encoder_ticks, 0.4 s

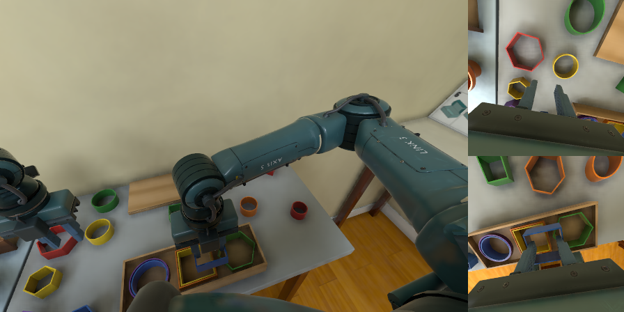R joints 82 25 -95 123 -100 87 -79, 309 -39 77, 0 1 -100, -2 -100 -1, 40. L joints 89 56 -100 110 -93 80 -125, 428 248 76, -1 -1 -100, 2 -100 1, 35. Torso joints 388. Base. Camera 109 -26 503, 71 -24 -66, -32 -95 0
2984,2328,972,3451,908,3038,1145,40,3065,2688,909,3296,986,2957,624,35,388,0,0,2048

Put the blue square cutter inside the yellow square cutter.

2973,2252,968,3404,895,3035,1164,44,3057,2696,906,3158,1004,2944,460,35,388,0,0,2048
